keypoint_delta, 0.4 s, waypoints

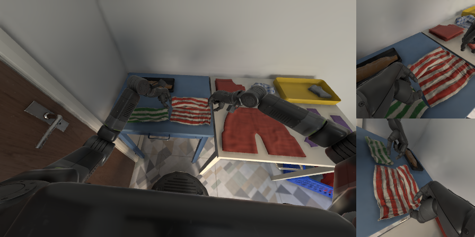R 190 523 414, -14 99 9, -63 -16 76, 13, tips 15 27 124, 15 67 125, 7 44 74, -10 41 66, -21 39 59. L -53 525 434, 37 89 -26, -29 -15 -94, 14, tips 15 -27 124, 15 -67 125, 7 -44 75, -10 -40 66, -21 -39 60. Base. Head 5 55. Camera 1374, 0 84 54, 100 0 0

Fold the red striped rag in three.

R480543456473492458497502481t500500500i499501500m500500500r500500500l500500500 L548528413438529547445519555t500500500i500500500m500500499r500500500l500500500
